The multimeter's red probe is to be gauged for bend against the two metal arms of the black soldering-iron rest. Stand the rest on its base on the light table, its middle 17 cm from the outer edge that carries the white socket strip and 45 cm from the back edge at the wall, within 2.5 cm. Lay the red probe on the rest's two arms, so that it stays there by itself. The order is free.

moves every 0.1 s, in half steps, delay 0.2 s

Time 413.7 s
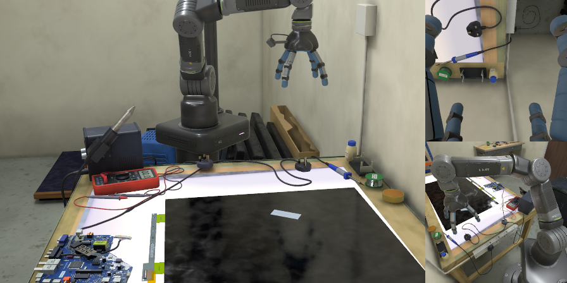C518 R565583653500600500567500574150t500414647i586500647m500586647r414500647e480536681

hold
R504504498t500506500i494500500m500494500r506500500
R511512493501500498500t500512500i489500500m500489500r511500500
R517520487500500496500t500511500i489500500m500489500r511500500
R522526483t500509499i490500499m500490499r510500499
R525528482500500496500t500506500i489500500m500489500r511500500
R527530481500500496500t500505500i489500500m500489500r511500500
R526530480499500495500t500505500i488500500m500488500r512500500
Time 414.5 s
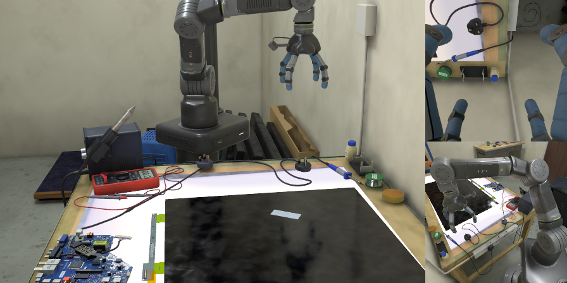C518 R568586651502600500567499574127t500428647i571500647m500571647r429500647e482538679

R527530481500500493500t500507500i489500500m500489500r511500500
R526530480t500508500i489500500m500489500r511500500
R526530480501500494500t500508500i488500500m500488500r512500500
R527530481t500508500i488500500m500488500r512500500
R526530480499500495500t500509500i488500500m500488500r512500500
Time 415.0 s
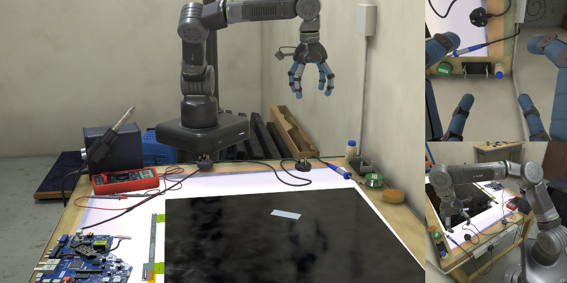C518 R574593647505600500567496574100t500438647i554500647m500554647r446500647e484542675

R528530480499500495500t500509500i488500500m500488500r512500500
R526530480500500493500t500511500i488500500m500488500r512500500
R527530481t500512500i487500500m500487500r513500500
R526530480501500494500t500512500i489500500m500489500r511500500
R526530480t500512500i494500500m500494500r506500500
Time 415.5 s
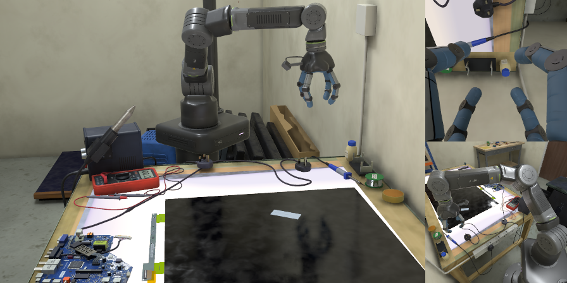C518 R579599643509600501566493574068t500453647i537500647m500537647r463500647e488546672

R526530480499500495500t500513500i496500500m500496500r504500500
R527530481499500495500t500503499i494500498m500494498r506500498
R527530481500500493500t500509496i483500493m500483493r517500493
R527530481t500504500i500500499m500500499r500500499
R526530480501500494500t500507499i494500498m500494498r506500498
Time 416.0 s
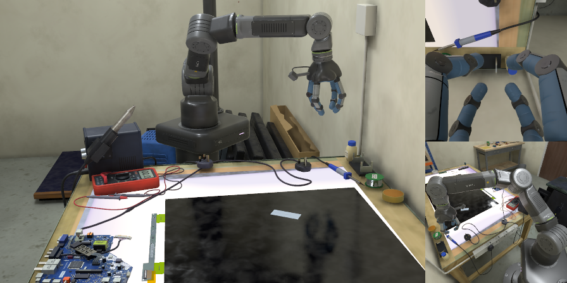C518 R585605639513599501566491574041t500468646i526500646m500526646r474500646e491550669

R526530480500500496500t500497502i509500504m500508504r491500504
R527530478499500495500t500500501i502500501m500502501r498500501
R528530480499500495500t500499501i506500502m500506502r494500502
R527530481500500493500m500504501
R527530481i503500501r497500501
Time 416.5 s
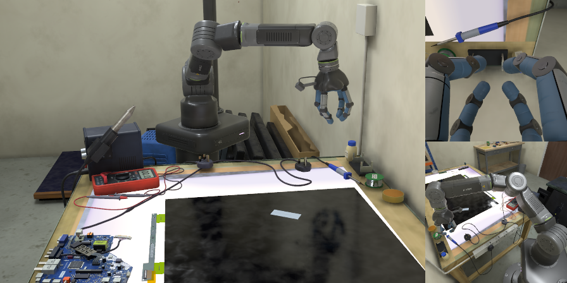C518 R591611635517599501566488575035t500472646i524500646m500524646r476500646e495555666

R527532478501500494500
R529534478500500496500
R529536478500500496500
R532538477499500495500
R532540477499500495500
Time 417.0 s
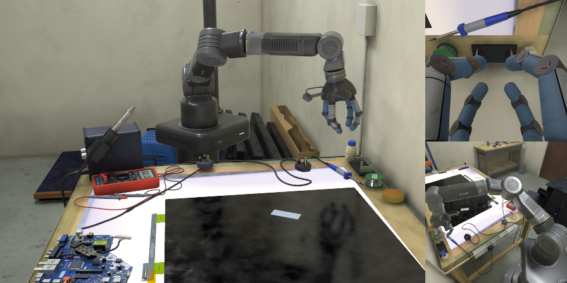C518 R597618630520598501565485574038t500473646i527500647m500527647r473500647e499560663

R533542475500502493500
R533544475
R534548474500500496500
R536550475500500496500
R533548475
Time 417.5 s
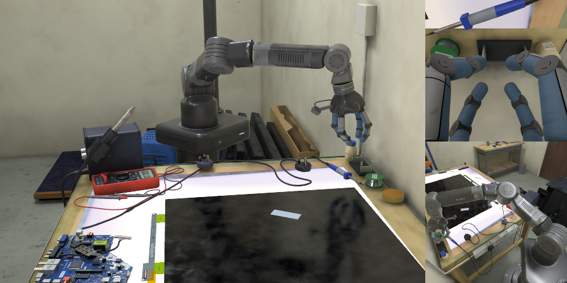C518 R603626625524597501565483574038t500473646i527500647m500527647r473500647e505568662

R528540480
R518528485
hold
hold
hold
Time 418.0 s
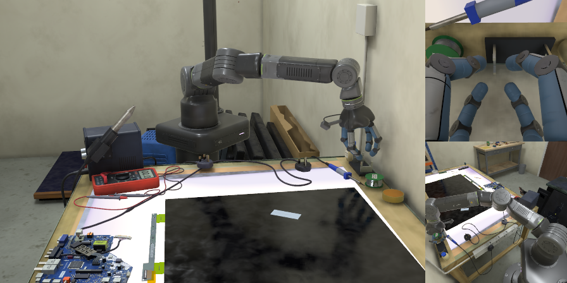C518 R609635621526597502565482574038t500473646i527500647m500527647r473500647e511574661

R502502501m500499500
R503512499t500503500i498500500m500498500r502500500e503498502
R504526500t500506498i491500497m500491497r509500497
R504540500t500502500i498500500m500498500r502500500
R505548499t500504501i495500501m500496501r505500501
R505546499
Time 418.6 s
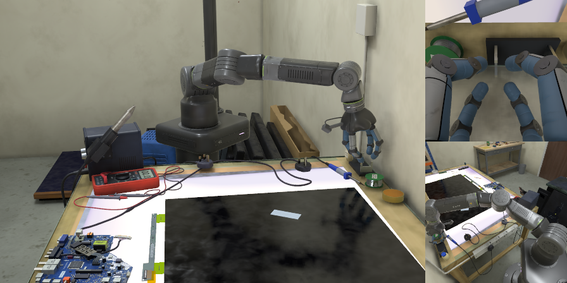C518 R610638621526597501565482574030t500477646i523500645m500523645r477500645e512575661

R505538499t500504500i496500500m500496500r504500500
R504524500t500506500i494500500m500494500r506500500
Rt500506497i491500496m500491496r509500496
R500504500t500513494i481500491m500482491r519500491
Rt500503500i497500500m500497500r503500500
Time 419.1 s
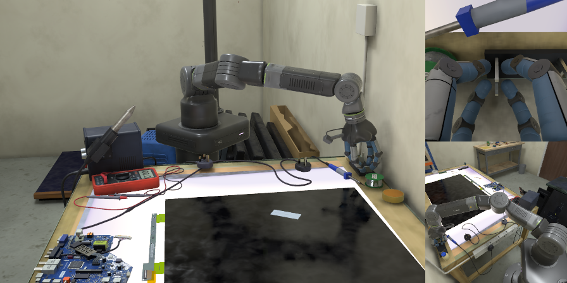C518 R611646621526597501565482574020t500482647i518500647m500518647r482500647e513578660

Rt500496502i505500502m500505502r496500502
Rt500503498i493499496m499494497r507502496
Rt500513492i480499487m499480487r520501487
Rt500521487i471500480m500471480r529500480
Rt500517490i474499483m499475483r526502482
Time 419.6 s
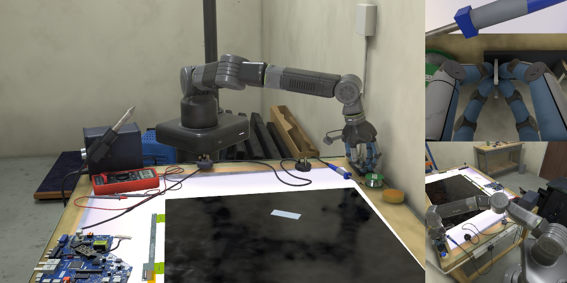C518 R611646621526597501565482574008t500487644i511501644m500511644r489499644e513578660

Rr524503483
hold
Ri475498483
hold
hold
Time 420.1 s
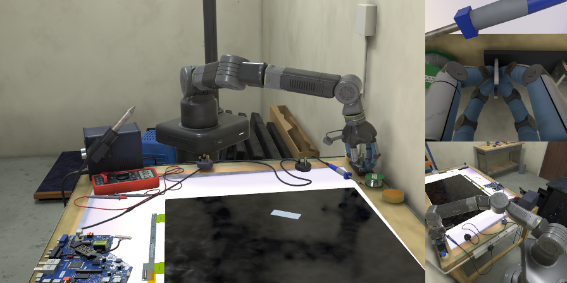C518 R611646621526597501565482574003t500490643i509502643m501509643r492498643e513578660

R500486500
R496472500i475497482r524504483
R489450498
R482436499
R472428500
R465428500r524506483
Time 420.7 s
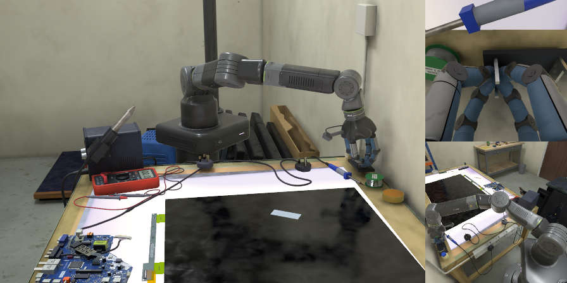C518 R610640621526597501565482574003t500490643i509501643m501509643r492498643e511576661

R466442499
R473458498e477472503
R484478500
hold
Ri475496482m498475483r524507483
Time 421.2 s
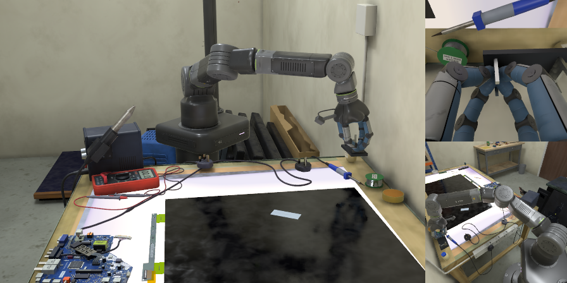C518 R604629621526597501565482574003t500490643i509501643m501509643r492498643e506569661

hold
hold
R489498498500494500500
R476498497502488501500
R455498494502480501500
R437500493502472501500
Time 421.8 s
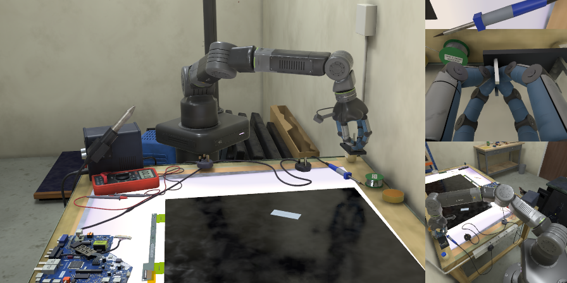C518 R603628621526597501564482575003t500490643i509501643m501509643r492498643e504569661

R419500492502464501500i475495481m498475482r524508483
R406502491502458501500
R398500489503454502500
R395502489503452502500
R395500489503452502500
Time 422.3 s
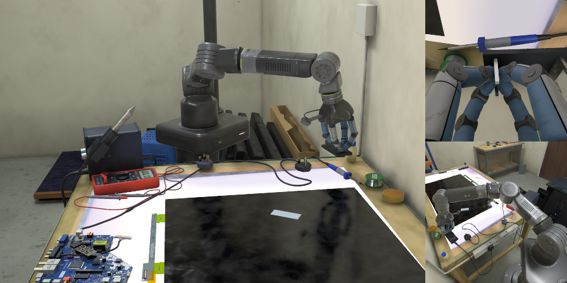C518 R588628619524597508545482587003t500490643i509501643m501509643r492498643e491569658

R395502489503452502500r524509483e431502499
R395500489502452501500
R395500489503452502500
R395500489503452502500
R395500489503452502500
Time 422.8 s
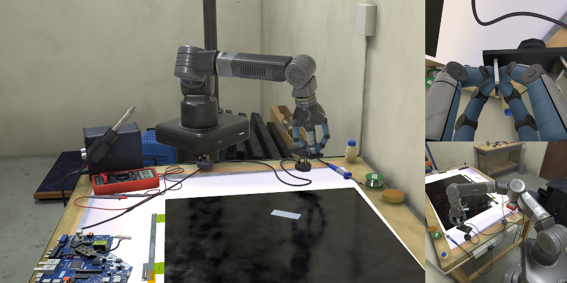C518 R566629617519597517513481597003t500490643i509501643m501509643r492498643e477570657

R395502489502452501500i475494481m497475482r523510482
R395502489502452501500
R395502489502452501500
R395502489503452502500
R395510489502454504500
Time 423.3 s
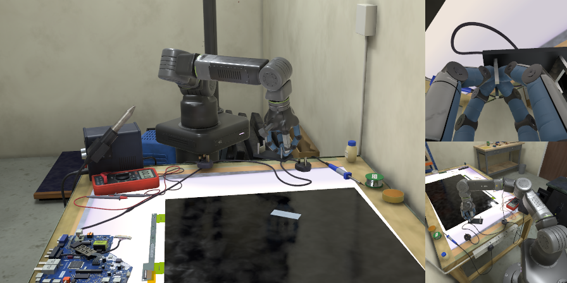C518 R544629615512597523479480596003t500490643i509501643m501509643r492498643e465572658

R399522490502454504500r523511483e456506511
R415546491501460503500e465498512
R434564494502468501500e473500510
R458568496
R478562498502490501500
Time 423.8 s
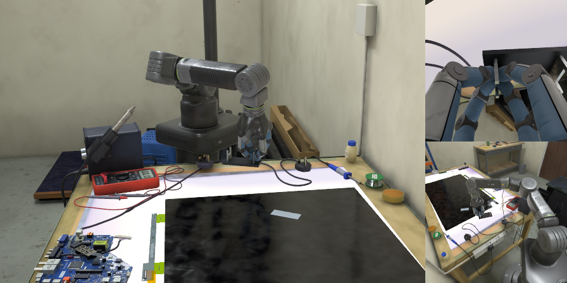C518 R524634613502596526451478584003t500490643i509501643m501509643r492498643e456573660

R491548499e497510498
R498536499499498502500t500511493i480495486m497480487r519506487e503502499
R500520500t500504498i493498496m499493496r507503496e504494500
Rt500499500i501500500m500501500r499500500
Rt500499500i501500500r499500500
